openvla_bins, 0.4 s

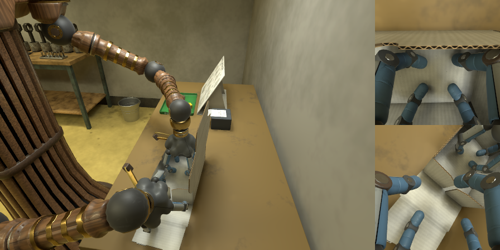R -97 244 675, 8 27 96, 97 18 -13, 120, tips 0 -52 179, 53 0 179, 0 88 183, -52 0 179. L -22 181 893, 2 83 56, -51 -48 72, 67, tips 0 47 176, 39 1 175, 0 -39 175, -42 0 176. Base. Camera 659, -1 -84 -55

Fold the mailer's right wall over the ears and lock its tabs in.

129 135 120 118 129 105 156 128 131 128 124 128 128 128 136 124 132 128 128 128 128 128 128 128 128 91 128 128 128 128 128 128 128 128 128 128 128 128 128 128 128
